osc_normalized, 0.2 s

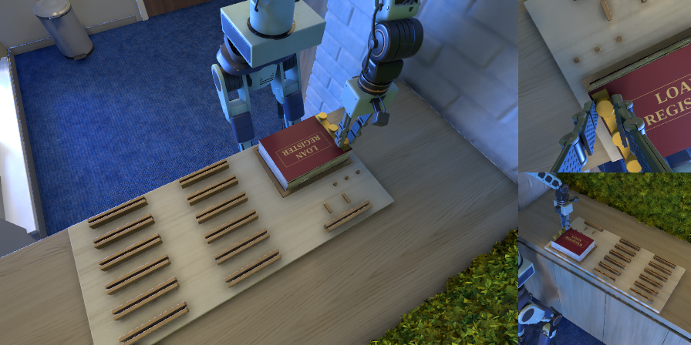R 461 -18 111, 1 0 -100, -19 -98 0, 23. Base. Camera 716 -445 687, -41 26 -87, 49 87 3

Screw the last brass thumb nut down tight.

[0.003, 0.003, 0.000, -0.004, 0.003, -0.663, 1.00, 0.000, 0.000, 0.000]
